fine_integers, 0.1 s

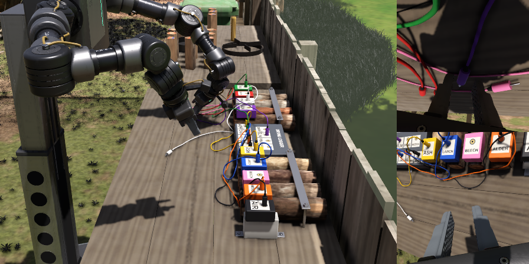R 478 -402 1145, 33 41 -85, 33 -89 -31, 27. L 446 333 883, -49 28 -83, -50 -87 0, 27. Base. Camera 537 -1652 1701, -3 91 -42, 100 4 0
47827,-40205,114455,-26774,-3760,-5654,2653,44595,33255,88275,-27714,7397,8540,2655,0,0,0

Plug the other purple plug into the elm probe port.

47753,-40129,114507,-26777,-3765,-5662,2653,44292,33533,86968,-27717,7407,8458,2655,-3,0,-2
